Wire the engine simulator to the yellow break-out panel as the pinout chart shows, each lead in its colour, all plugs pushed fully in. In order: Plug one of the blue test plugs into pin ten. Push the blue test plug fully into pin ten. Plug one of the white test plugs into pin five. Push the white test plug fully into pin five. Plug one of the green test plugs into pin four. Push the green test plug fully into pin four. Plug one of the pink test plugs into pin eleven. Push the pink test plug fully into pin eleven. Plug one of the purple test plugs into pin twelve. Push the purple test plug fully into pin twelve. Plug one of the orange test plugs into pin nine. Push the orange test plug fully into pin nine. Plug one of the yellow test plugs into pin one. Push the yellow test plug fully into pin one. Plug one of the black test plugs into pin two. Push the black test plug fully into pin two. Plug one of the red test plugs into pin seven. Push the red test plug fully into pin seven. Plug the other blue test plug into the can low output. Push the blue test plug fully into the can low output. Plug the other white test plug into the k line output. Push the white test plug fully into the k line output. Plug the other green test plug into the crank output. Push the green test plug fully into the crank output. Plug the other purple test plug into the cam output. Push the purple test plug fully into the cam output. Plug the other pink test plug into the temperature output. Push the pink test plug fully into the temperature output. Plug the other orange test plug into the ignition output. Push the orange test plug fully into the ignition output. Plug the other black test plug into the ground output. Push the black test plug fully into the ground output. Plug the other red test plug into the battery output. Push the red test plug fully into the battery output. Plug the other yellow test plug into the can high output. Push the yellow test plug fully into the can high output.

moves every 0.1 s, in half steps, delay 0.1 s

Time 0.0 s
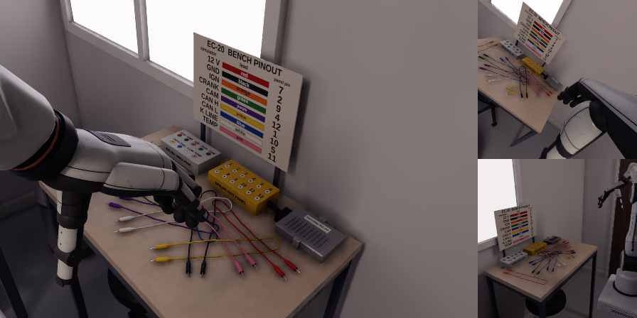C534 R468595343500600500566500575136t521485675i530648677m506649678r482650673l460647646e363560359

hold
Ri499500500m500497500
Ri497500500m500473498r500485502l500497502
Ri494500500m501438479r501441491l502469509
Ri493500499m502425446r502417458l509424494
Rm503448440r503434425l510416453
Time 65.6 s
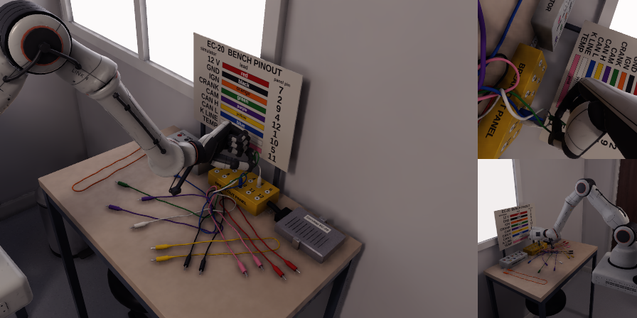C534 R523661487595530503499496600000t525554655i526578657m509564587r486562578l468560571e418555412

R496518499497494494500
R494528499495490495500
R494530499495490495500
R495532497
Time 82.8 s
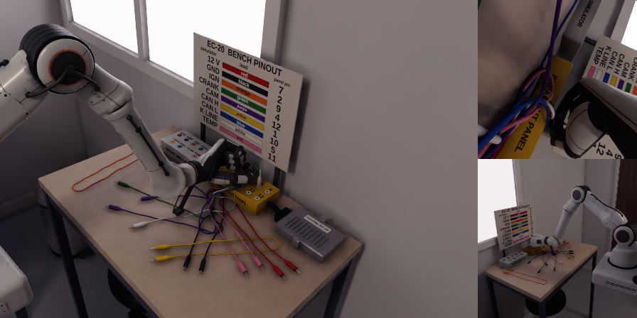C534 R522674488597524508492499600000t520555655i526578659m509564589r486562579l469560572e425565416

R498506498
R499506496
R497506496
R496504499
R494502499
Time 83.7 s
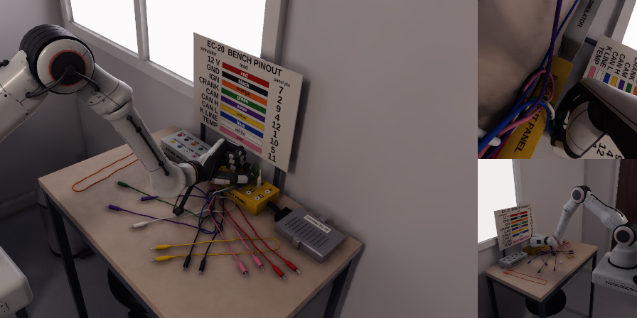C534 R522675488597524508492499600000t520555655i526578659m509564589r486562579l469560572e425565416

R498504498
hold
R498506498
hold
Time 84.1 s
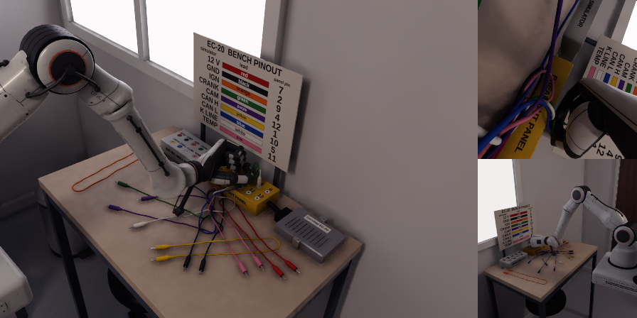C534 R522675488597524508492499600000t520555655i526578659m509564589r486562579l469560572e425565416

R498502502
hold
hold
hold
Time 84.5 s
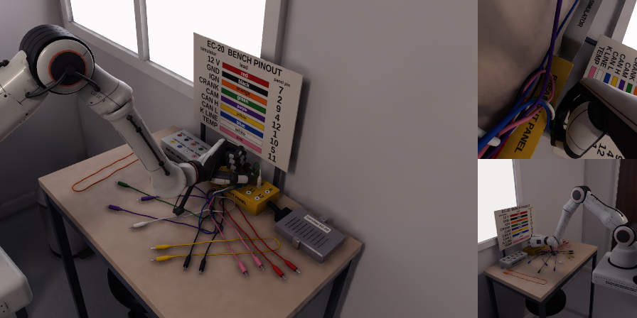C534 R522675489597524508492499600000t520555655i526578659m509564589r486562579l469560572e425565416

hold
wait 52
R498498498500500500500
R498492500
R498486502
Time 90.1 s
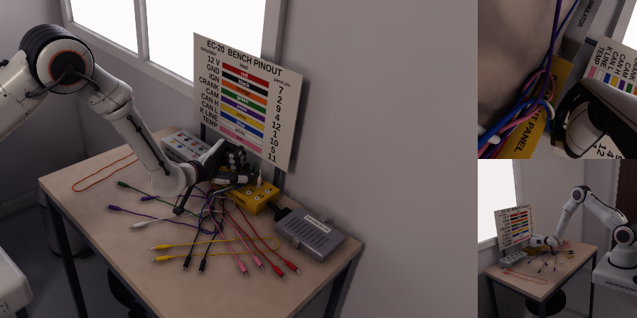C534 R522675489597524508491500600000t520555655i526578659m509564589r486562579l469560572e425565416

R498474502
R498466500
R500462498t508526485i505474482
R500464498t507522488i504478485m500500499
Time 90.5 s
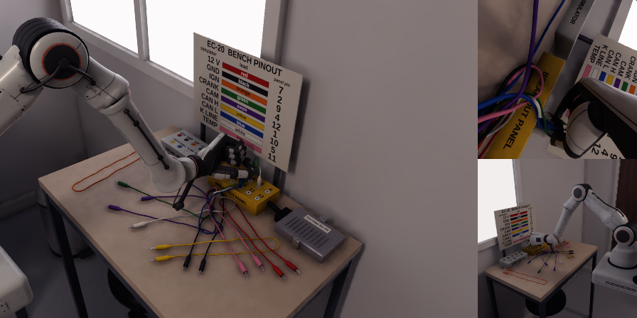C534 R522668489597524509491499600000t520555655i526578659m509564589r486562579l469560572e422561414

R500472498t506518491i503482488m500501498r499501498l500501499
R500480498t506514493i503485491
R500488498m500500501r500500499l501500500
Rr500499501l501499501
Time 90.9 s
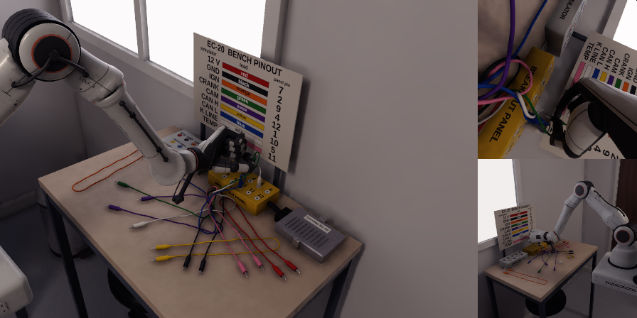C534 R522664489597524508492499600000t522554656i530577659m509565587r485562578l468561571e421558413

hold
hold
hold
hold
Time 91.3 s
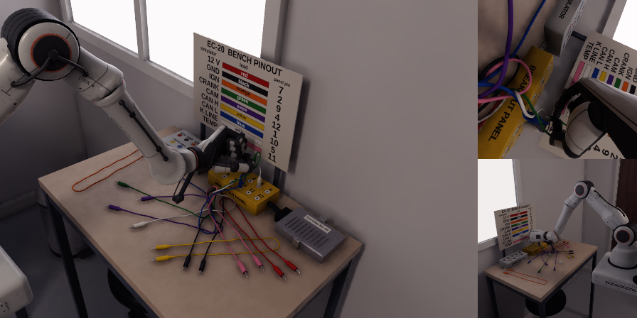C534 R522664489597524508492499600000t522554656i531577658m509565588r485561579l468560572e421558413

hold
hold
hold
hold
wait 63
